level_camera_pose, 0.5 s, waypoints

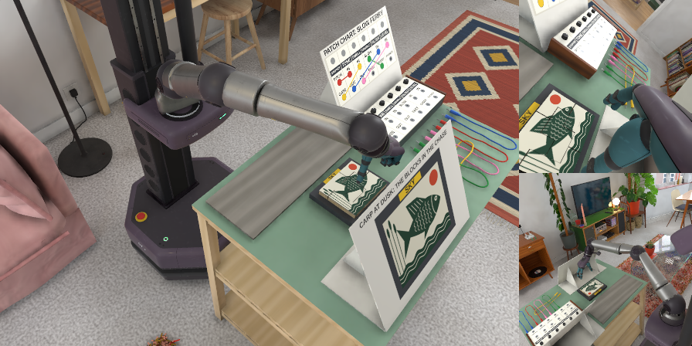R 290 826 725, 0 100 0, 70 0 71, 94, tips 15 -8 124, 24 101 126, 6 101 125, -10 40 66, -22 39 59. Base. Camera 1725, 0 76 65, 100 -1 0
R572706431500600500570500571094t500500500i500500500m500500500r500500500l500500500 B500500500

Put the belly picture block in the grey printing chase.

R573704429500600499570501571094r500500499 B501500499
